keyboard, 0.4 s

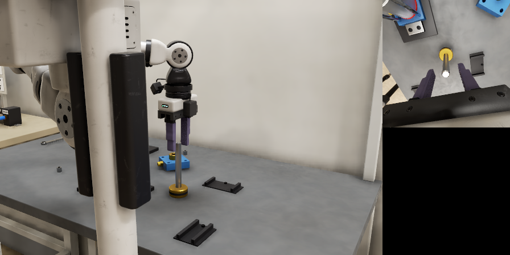R -32 289 960, 0 100 0, 53 0 85, 50. Base. Camera 430, 0 25 97, 100 0 0

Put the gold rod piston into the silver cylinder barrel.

> f11
